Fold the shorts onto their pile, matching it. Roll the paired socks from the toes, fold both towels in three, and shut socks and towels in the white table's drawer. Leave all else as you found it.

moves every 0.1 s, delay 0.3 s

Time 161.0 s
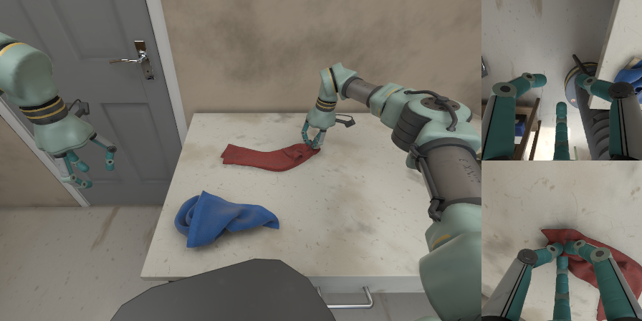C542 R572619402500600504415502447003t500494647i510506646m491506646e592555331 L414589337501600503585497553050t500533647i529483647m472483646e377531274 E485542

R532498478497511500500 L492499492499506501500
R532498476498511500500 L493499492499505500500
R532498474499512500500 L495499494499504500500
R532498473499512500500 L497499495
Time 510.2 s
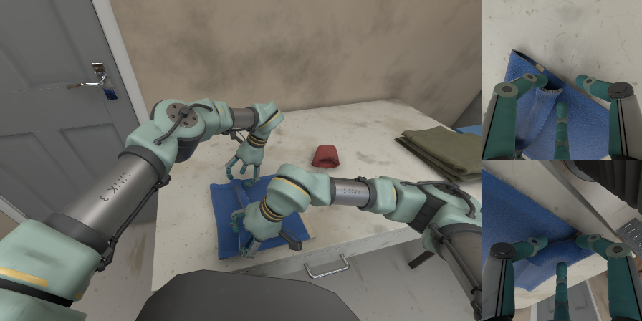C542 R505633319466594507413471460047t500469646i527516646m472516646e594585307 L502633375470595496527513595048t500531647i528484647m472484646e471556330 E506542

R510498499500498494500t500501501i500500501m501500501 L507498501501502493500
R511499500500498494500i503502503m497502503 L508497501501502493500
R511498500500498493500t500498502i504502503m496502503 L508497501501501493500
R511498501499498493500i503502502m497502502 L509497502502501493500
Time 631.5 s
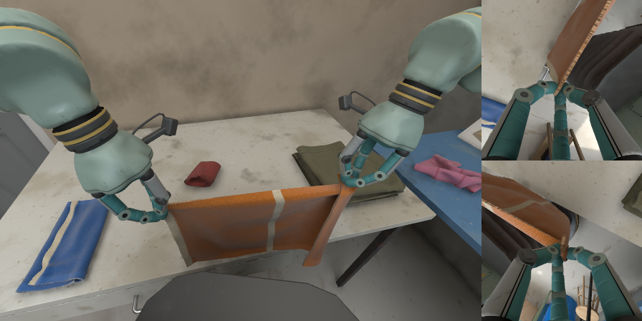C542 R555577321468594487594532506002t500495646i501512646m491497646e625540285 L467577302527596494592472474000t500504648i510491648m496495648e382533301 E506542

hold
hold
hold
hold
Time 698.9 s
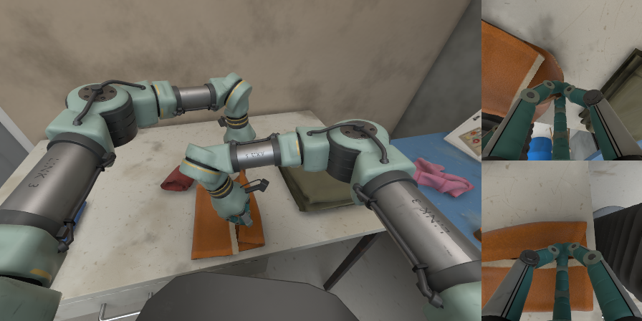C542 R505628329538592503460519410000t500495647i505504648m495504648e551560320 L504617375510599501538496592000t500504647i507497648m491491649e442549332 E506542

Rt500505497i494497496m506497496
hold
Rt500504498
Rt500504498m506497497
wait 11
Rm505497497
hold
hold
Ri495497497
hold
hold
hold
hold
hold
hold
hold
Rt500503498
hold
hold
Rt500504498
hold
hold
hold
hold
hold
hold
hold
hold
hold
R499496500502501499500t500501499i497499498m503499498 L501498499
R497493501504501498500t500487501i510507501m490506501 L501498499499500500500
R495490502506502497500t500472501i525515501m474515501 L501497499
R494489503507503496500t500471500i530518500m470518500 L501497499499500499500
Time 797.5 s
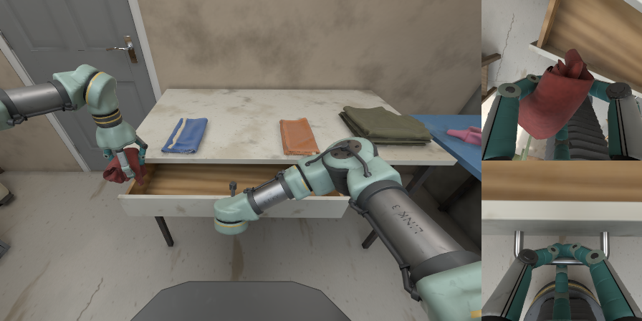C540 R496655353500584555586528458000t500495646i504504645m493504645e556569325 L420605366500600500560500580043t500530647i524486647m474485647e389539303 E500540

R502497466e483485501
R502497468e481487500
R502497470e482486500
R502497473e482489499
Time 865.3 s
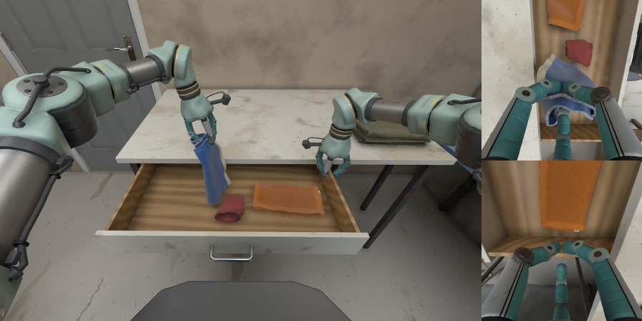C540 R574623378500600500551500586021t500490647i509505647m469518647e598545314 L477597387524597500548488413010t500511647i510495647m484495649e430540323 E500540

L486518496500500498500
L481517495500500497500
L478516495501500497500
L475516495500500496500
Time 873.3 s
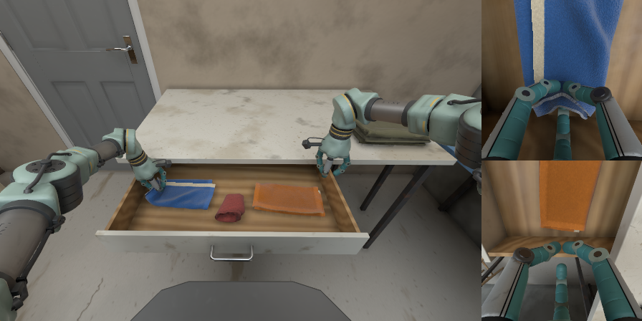C540 R574623378500600500551500586021t500490647i509505647m469518647e598545314 L423655390520598507549496413010t500511647i510495647m484495649e412576318 E500540

hold
hold
hold
hold
L501498496
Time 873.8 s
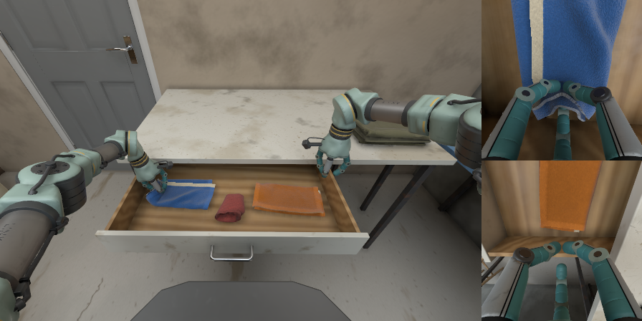C540 R574623378500600500551500586021t500490647i509505647m469518647e598545314 L423656390520598507549496413010t500511647i510495647m484494649e412576318 E500540

hold
hold
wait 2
Lm499496498
Lm494493499
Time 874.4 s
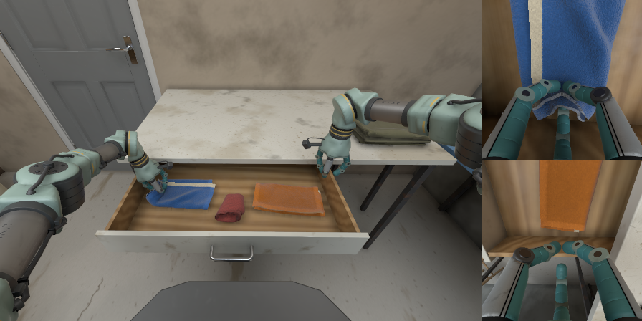C540 R574623378500600500551500586021t500490647i509505647m469518647e598545314 L423656390520598507549496413010t500511647i510495647m484494649e411576318 E500540

Lm494493499
Lm494495498
Lm492495499
hold
hold
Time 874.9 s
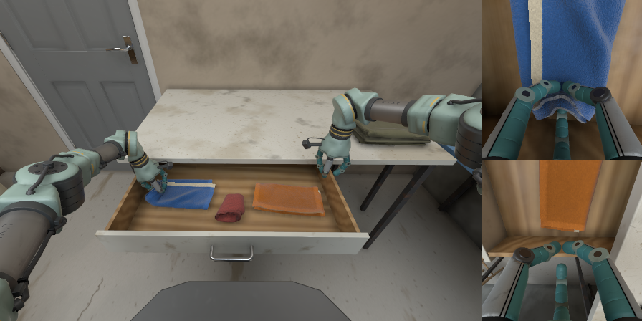C540 R574623378500600500551500586021t500490647i509505647m469518647e598545314 L423656390520598507549496413015t500510647i509495647m478488648e411576318 E500540

hold
hold
hold
hold
L501496497
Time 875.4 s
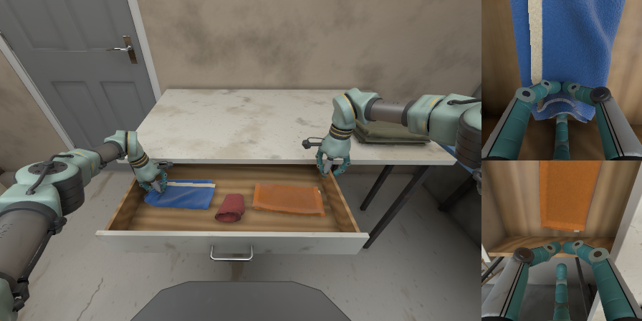C540 R574623378500600500551500586021t500490647i509505647m469518647e598545314 L423656390520598507549496413020t500510647i509495647m471483647e411576318 E500540

L501494497500500501500
L500490497500499502500
L500488497500499503500
L499485497500499504500
L500484497500499504500
L500483497500499504500
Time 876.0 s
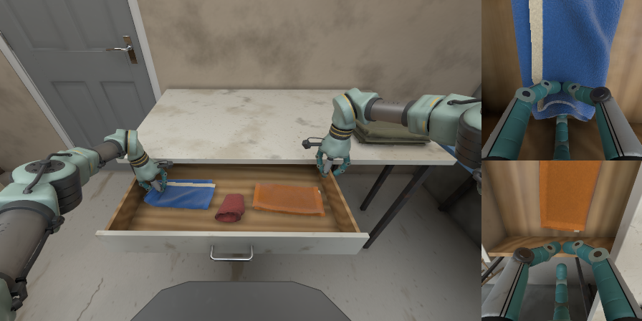C540 R574623378500600500551500586021t500490647i509505647m469518647e598545314 L423654390518598507550497413020t500510647i509495647m471483647e410574318 E500540

L499483497500499504500
L497483497500499504500
L495483497500498504500
L492484496501498504500
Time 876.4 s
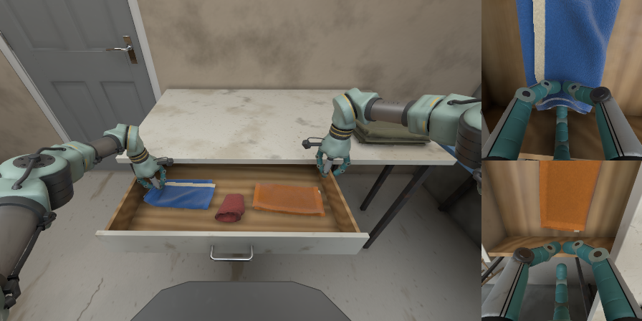C540 R574623378500600500551500586021t500490647i509505647m469518647e598545314 L423649390514599507551499414020t500510647i509495647m471483647e408570317 E500540

L490483497501498504500
L488483496501498504500
L487482496501498504500
L489482496501498504500
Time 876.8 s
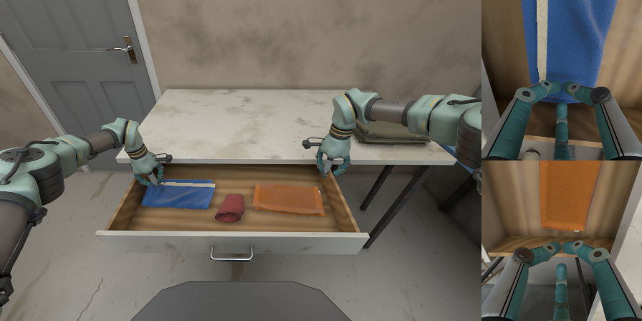C540 R574623378500600500551500586021t500490647i509505647m469518647e598545314 L421645389509599508552502415020t500510647i509495647m471483647e405566317 E500540

L492481496501498504500
L495478494m498499500
L498476492500498503500m499499500
L499472490
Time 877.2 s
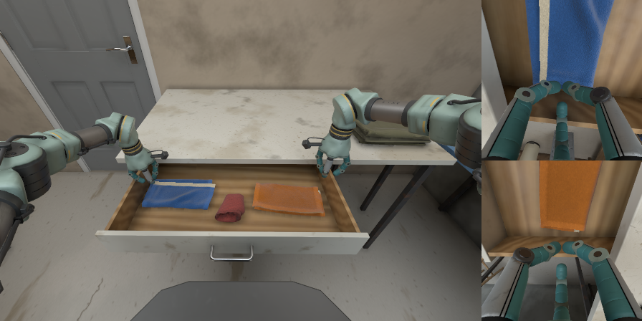C540 R574623378500600500551500586021t500490647i509505647m469518647e598545314 L417640389505599509554505416020t500510647i509495647m471484647e402562315 E500540

L500470488499498502500
L501469487499498502500
L501470486
L501475487499498501500
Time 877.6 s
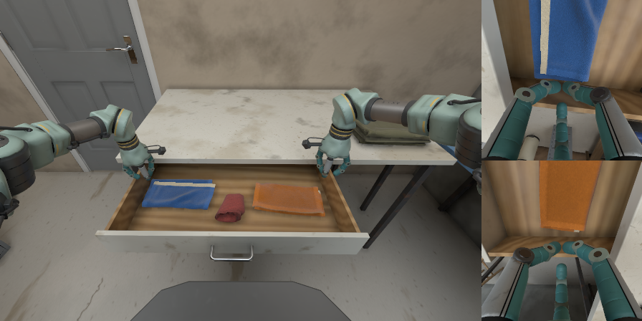C540 R574623378500600500551500586021t500490647i509505647m469518647e598545314 L416632387502600509555507417021t500510647i509495647m470483647e399556313 E500540

L501479489
L501486492
hold
hold
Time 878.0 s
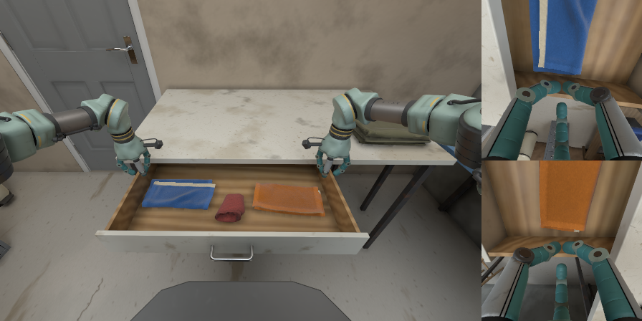C540 R574623378500600500551500586021t500490647i509505647m469518647e598545314 L416624383501600509557507418021t500510647i509495647m470483647e396551311 E500540

hold
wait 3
L500498500
L500498501
hold
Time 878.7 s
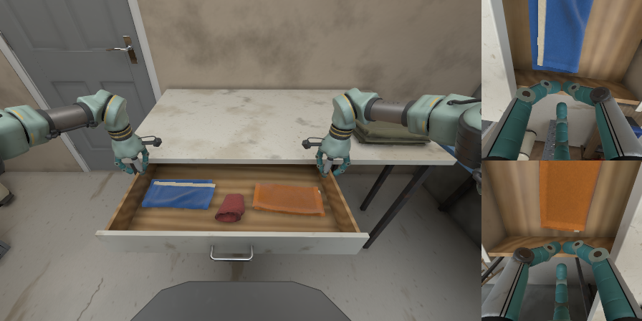C540 R574623378500600500551500586021t500490647i509505647m469518647e598545314 L416623382501600508557506418021t500510647i509495647m470483647e395549310 E500540

hold
hold
hold
R498497494501503500500t500486500i512507500m510495500 L501497495501499500500t500514500i512493500m509505500
R495494490502506501500t500480500i517510500m505497500 L501495492501497500500t500521500i520489500m501501500
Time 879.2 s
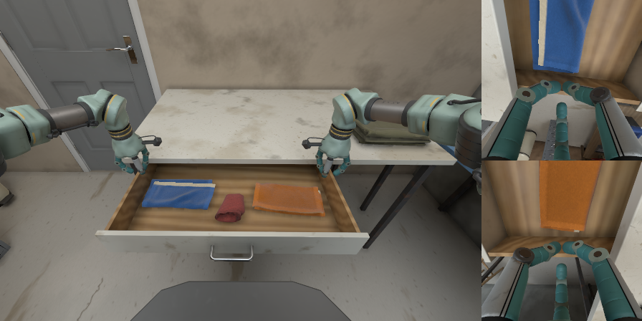C540 R574623378500600500551500586021t500490647i509505647m469518647e598545314 L416622383501600508557506418021t500510647i509495647m470483647e395550311 E500540

R492491485504509501500m503498500 L502492487501495500500t500523500i525486500m493496500
R489489481504512502500 L502491484501494500500t500526500i524486500m484491500
R486487477505515502500 L503490482501493499500
R484487474506517503500e516487487 L503489480501492499500
R482486472506519503500e516487486 L503487478501491499500
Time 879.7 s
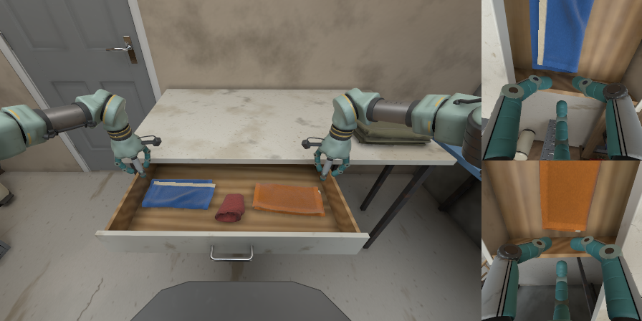C540 R572621376500600502556499583041t500471647i524514647m474515647e602542311 L416621381500600509560507420052t500533647i529483647m470482647e393548309 E500540

R480486470507520503500 L503486476501491499500
R478487468507522503500 L504485474501490498500
R477488468507522503500 L504485473501489498500
R476489467507522503500 L504485472501488498500
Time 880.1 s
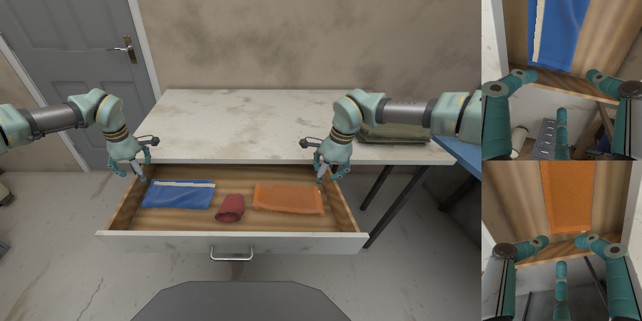C540 R567617369498600509570495571043t500470647i526515647m474515647e608538306 L417618375500599510566507426079t500547647i541476647m459476647e388546304 E500540

R475490468507522503500 L504484472501488498500
R474492468507522503500 L504484471501488499500
R474494469507521503500 L504483470501488498500
R473497469507520504500 L504483470501488498500
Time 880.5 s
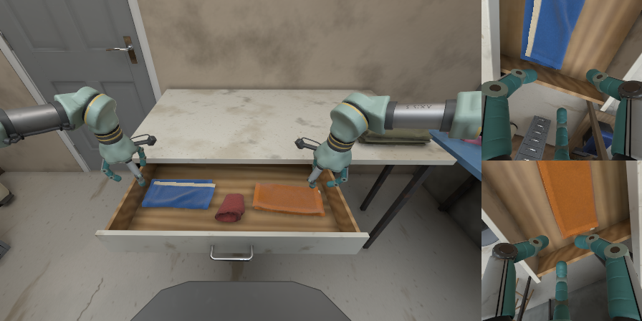C540 R560614359498599517584492553044t500470647i526515647m474515647e611535303 L418614367501599512575507434079t500548647i541476647m459476647e382543299 E500540

R472499469507519505500 L504483470501488498500
R469500468506519507500 L505483470501488499500
R467501467506520508500 L505484470502488499500
R464502466506520508500 L504484471502488499500
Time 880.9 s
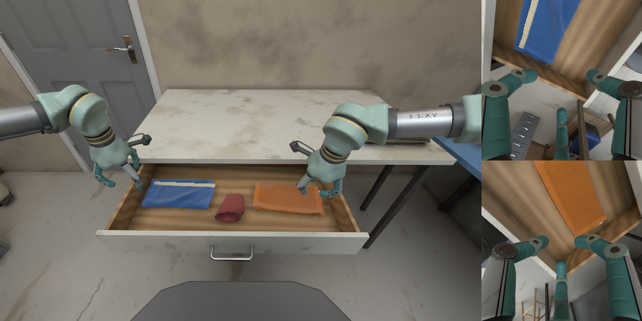C540 R552612351500597525594492532044t500470647i526515647m474515647e611534303 L419609359501599513583506444079t500548647i541476647m459476647e377542293 E500540

R462503465507520508500 L504485472501488498500e491493485
R460504465507520508500 L504485474501489498500
R460505466507520508500 L504486475501490498500
R459505467507520508500 L504487477501491499500
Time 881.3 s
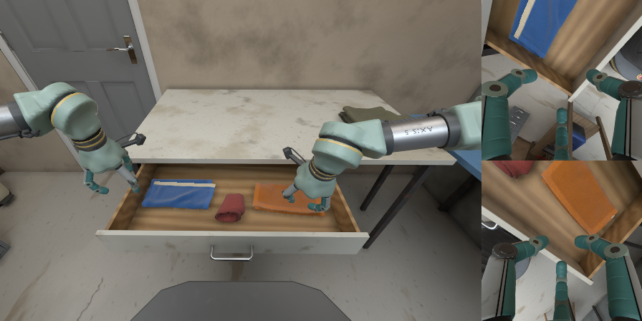C540 R543613342498595531599497514044t500470647i526515647m474515647e608535306 L420605351501599515589506454079t500548647i541476647m459476647e374541288 E500540

R459506468507519507500 L503488479501492499500
R460507470506517507500 L503489481500492499500
R462508473506516506500 L503490484500493499500
R465508476505514506500 L503491487500495499500
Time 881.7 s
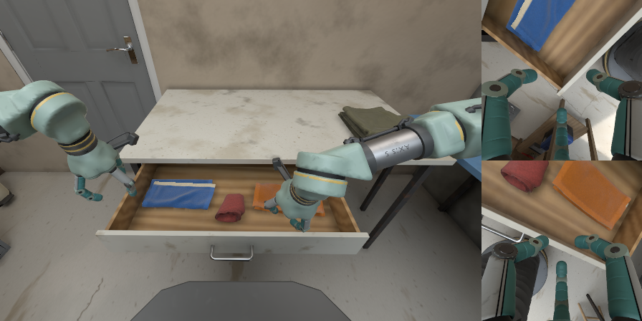C540 R529615331498592539599506491044t500470647i526515647m474515647e594538315 L422601343501599517594505466079t500548647i541476647m459476647e371539283 E500540

R467509479505513505500 L502493489500496500500
R469511483505511505500
R471516486505510505500
R472522488504509505500e451518507
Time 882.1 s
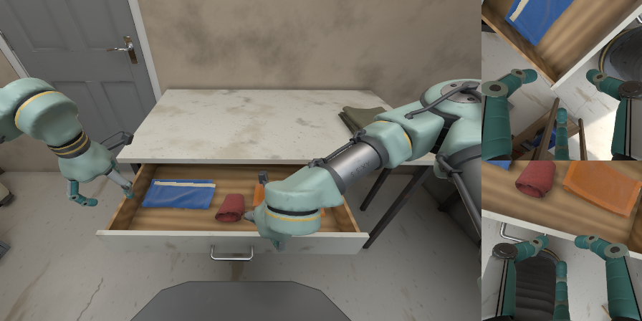C540 R517618324500589545596513475044t500470647i526515647m474515647e576542322 L422598338501599517596504473079t500548647i541476647m459476647e370538280 E500540

R472528488504508505500e449517505
R473532489504507505500e450516503 L502498499
R474535490504506504500e448516500
R477535491504506504500e454518499
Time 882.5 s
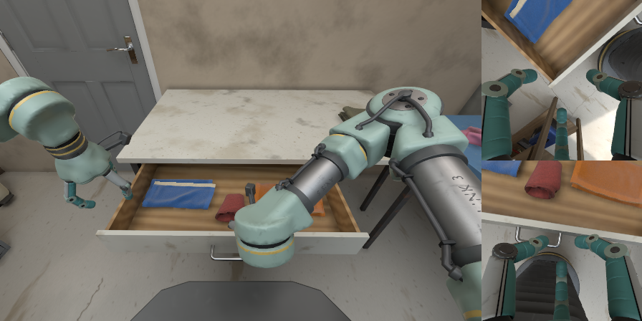C540 R508623320500587549592519465044t500470647i526515647m474515647e560547325 L422598337500599517596504474079t500548647i541476647m459476647e370538280 E500540

R480534492503505503500e458518497
R484529494502504503500e467517496
R488523496e475512496
R493514497
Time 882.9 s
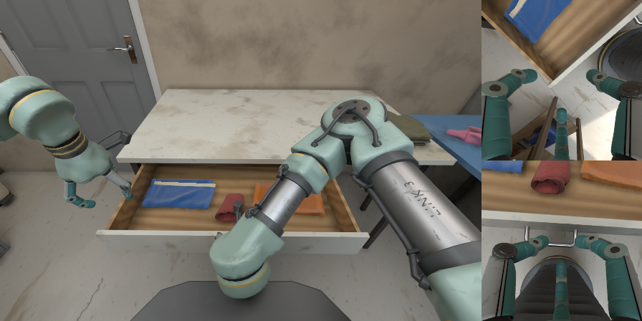C540 R499634317500585553588525460044t500470647i526515647m474515647e545551326 L423597337500599517596504474079t500548647i541476647m459476647e370538280 E500540

R497507498501500501500
hold
hold
R501499499500500500500
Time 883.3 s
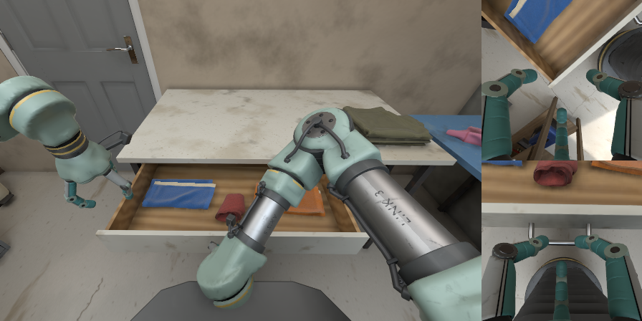C540 R496641316500584554587527458044t500470647i526515647m474515647e538554325 L423597337500599517596504474079t500548647i541476647m459476647e370538280 E500540

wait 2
R500503501
R501507502e499502500
R501512505e498502500
R501515506e496504499
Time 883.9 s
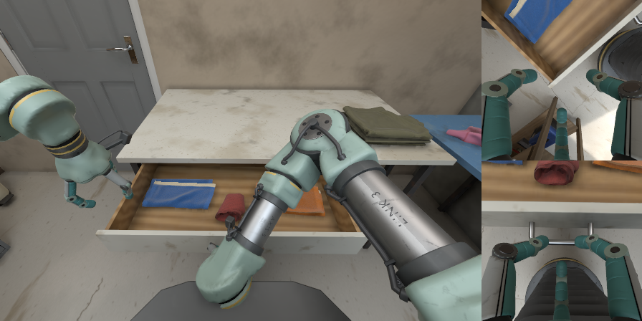C540 R495641316500584554587527458044t500470647i526515647m474515647e538554325 L423597337500599517596504474079t500548647i541476647m459476647e370538280 E500540

R501518508e496506499
R501520509e496507499
R501520509e496508499
R501519508e495506499
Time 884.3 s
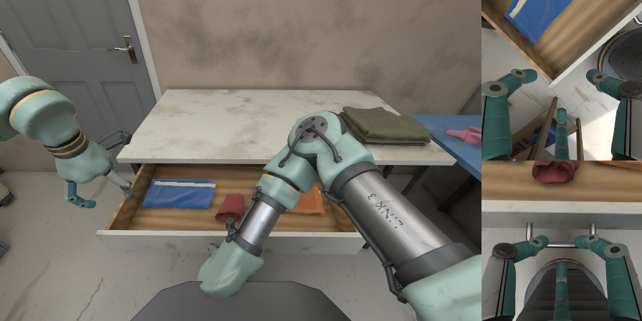C540 R495646318500584554587527458044t500470647i526515647m474515647e537556324 L423598337500599517596504474079t500548647i541476647m459476647e370538280 E500540

R500516507e496506500
R501513505e496505499
R501508503
hold
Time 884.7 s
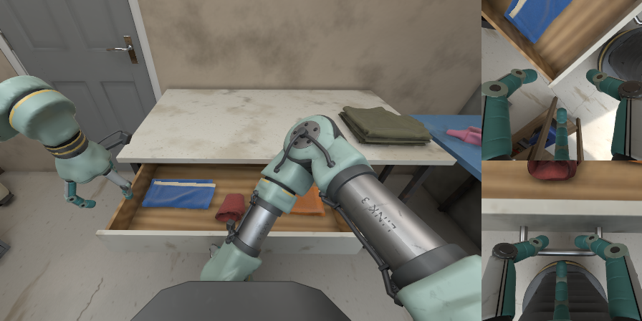C540 R495652321500584554587527458044t500470647i526515647m474515647e536557324 L423597337500599517596504474079t500548647i541476647m459476647e370538280 E500540

hold
hold
hold
hold
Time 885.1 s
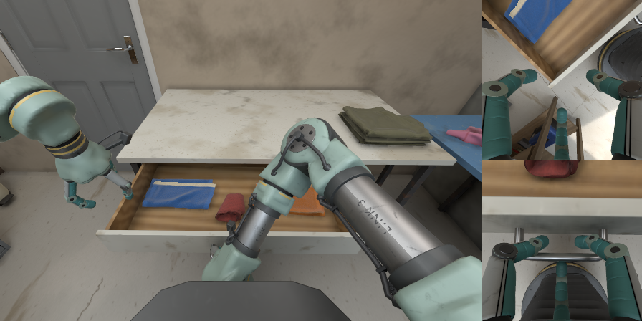C540 R495655322500584554587527458044t500470647i526515647m474515647e534558324 L423597337500599517596504474079t500548647i541476647m459476647e370538280 E500540

hold
R501499500
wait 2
Rt500506500i496497500m505497500
hold
Rt500506500i496497500m505497500
Rt500506500i495498500m505497500
Rt500506500i495498500m505497500
Rt500506500i495498500m505497500
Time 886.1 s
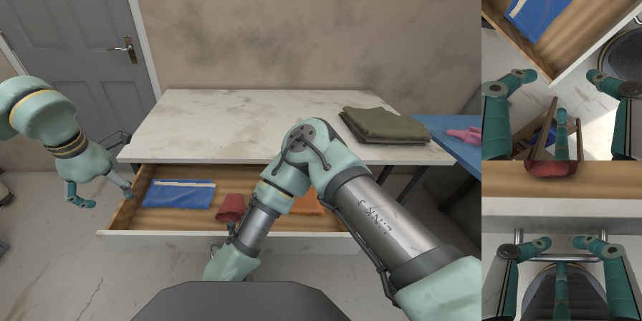C540 R496655322500584554587527458033t500476647i522512647m478512647e535558324 L423597337500599517596504474079t500548647i541476647m459476647e370538280 E500540

Rt500506500i496497500m505497500
Rt500506500i496497500m505497500
Rt500506500i496497500m505497500
Rt500506500i495497500m505497500
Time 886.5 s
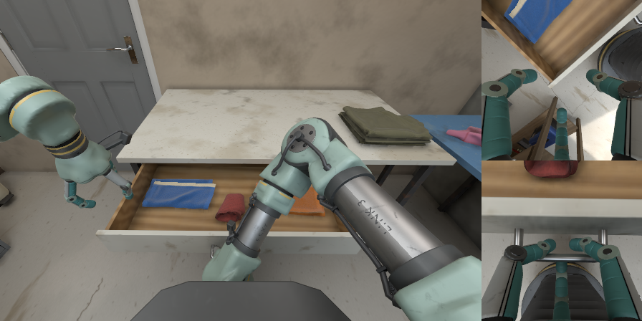C540 R496655322500584554587527458022t500482647i517510647m483509647e535558324 L423597337500599517596504474079t500548647i541476647m459476647e370538280 E500540

Rt500507499i495497499m506497499
Rt500507499i495497500m506497500
Rt500507499i495498500m503498500
Ri496498500m501500499
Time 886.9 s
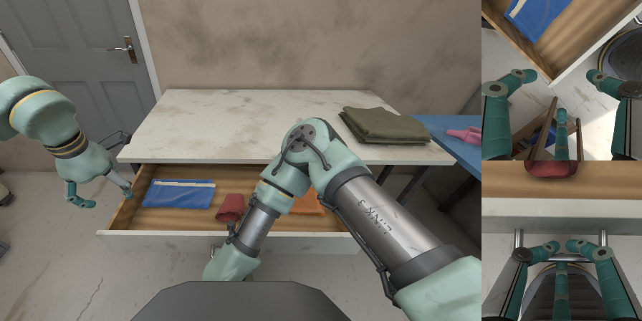C540 R495655322500584554587527458008t500489648i512507647m490506647e535558324 L423597337500599517596504474079t500548647i541476647m459476647e370538280 E500540

Ri495497500
Rt500508496i494497497m508495496
Rt500518489i482490487m521488486
Rt500527482i473484475m531482475
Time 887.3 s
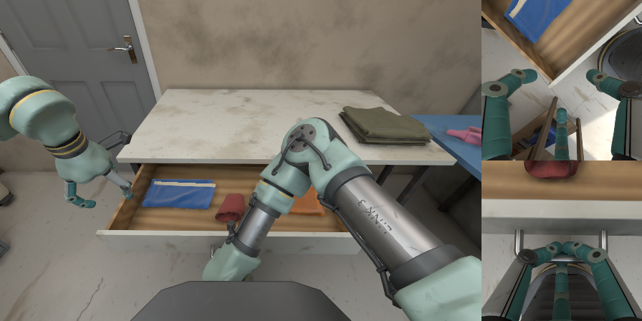C540 R495655322500584554586527458002t500492648i507504647m490506647e535558324 L423597337500599517596504474079t500548647i541476647m459476647e370538280 E500540

Rt500529479i471483472m534481470
hold
Rm532482471
hold
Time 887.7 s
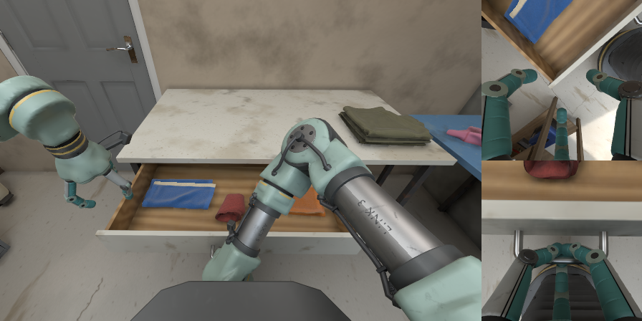C540 R496655322500584554586527458000t500495647i504504645m494504646e535558324 L423597336500599517596504474079t500548647i541476647m459476647e370538280 E500540

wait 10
R501497498
R501497499
R502497501
R502497503
R501497505
R501497507t500525483i475484477m529483475
R501497509t500525482i474483476m531482473
R501497510t500526481i473482474m532482471
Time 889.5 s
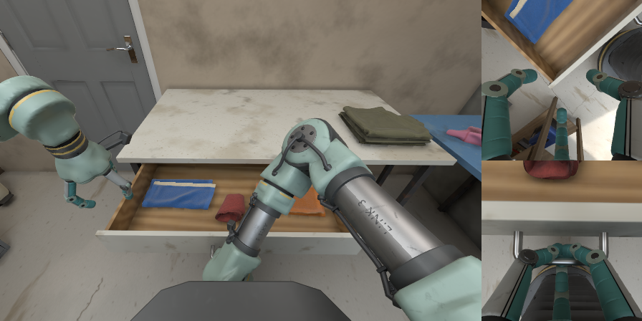C540 R496655323500584554587527458000t500495646i504504645m494504646e535558324 L423597337500599517596504474079t500548647i541476647m459476647e370538280 E500540

R501496511
R500496512
R500496514
R500496515
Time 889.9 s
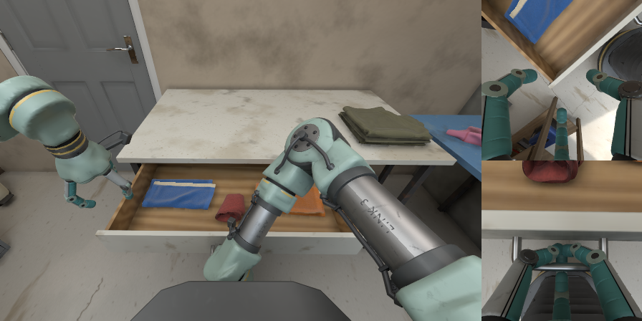C540 R496655325500584554587527458000t500495646i504504645m493504646e537558324 L423597337500599517596504474079t500548647i541476647m459476647e370538280 E500540

R500496516
R500496518t500521486i478486481m526484479
R500496520t500515490i485490488m519488486
R500496522t500508495i493495495m511493493
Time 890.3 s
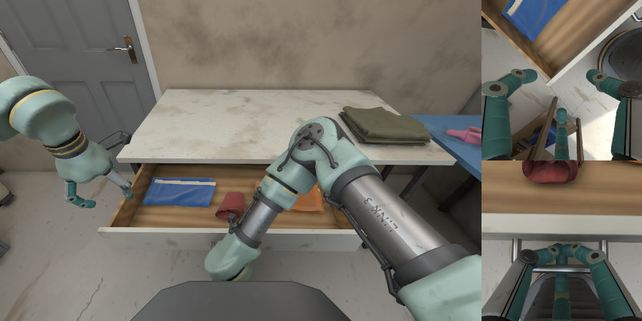C540 R496655329500584554587527458000t500496646i504504645m493504646e539558325 L423597337500599517596504474079t500548647i541476647m459476647e370538280 E500540

R500496524t500501498i501499499m503497498
R501496526i500499499
R501497528i500499499
R501497529
